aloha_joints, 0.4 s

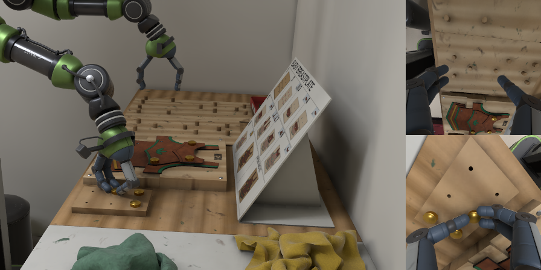R joints 15 -19 89 -33 -40 -127, 345 -331 -16, 0 0 -100, -68 74 0, 12, tips 0 -15 126, 12 14 129, -12 15 129. L joints -10 -16 108 -4 -52 -173, 418 166 104, -1 -1 -100, 100 -8 -1, 89, tips 0 53 145, 12 -52 147, -12 -53 146. Torso joints 832. Base. Camera 465 -1261 453, 6 94 -33, 100 -5 4
[-0.177, -0.286, 1.886, -0.074, -0.912, -3.015, 0.70, 0.000, 0.053, 0.145, 0.012, -0.052, 0.147, -0.012, -0.053, 0.146, 0.257, -0.327, 1.551, -0.578, -0.695, -2.224, 0.10, 0.000, -0.015, 0.126, 0.012, 0.014, 0.129, -0.012, 0.015, 0.129, 0.832, 0.000, 0.000, 0.000]

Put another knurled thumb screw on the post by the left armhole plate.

[-0.177, -0.287, 1.887, -0.074, -0.913, -3.015, 0.71, 0.000, 0.053, 0.145, 0.012, -0.053, 0.147, -0.012, -0.052, 0.147, 0.253, -0.341, 1.590, -0.567, -0.720, -2.233, 0.00, 0.000, -0.005, 0.122, 0.012, 0.005, 0.125, -0.012, 0.005, 0.125, 0.832, 0.000, 0.000, 0.000]
